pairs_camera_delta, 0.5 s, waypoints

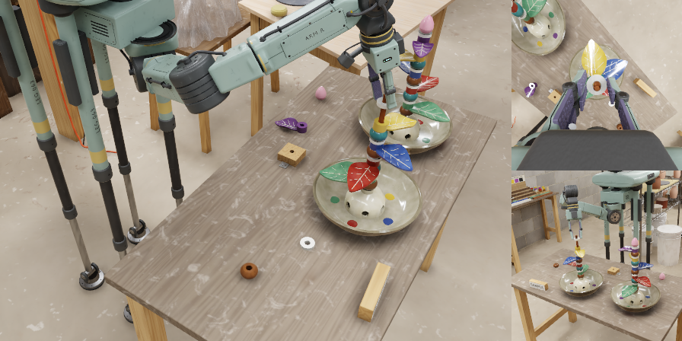R 285 -164 1154, 29 67 68, 20 65 -73, 34. Base. Camera 998, 0 -74 -67

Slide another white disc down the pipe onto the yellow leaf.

position x=+0 y=+33 z=+30 rotation rx=+0.1 ry=+0.0 rz=-0.1 grip=-4
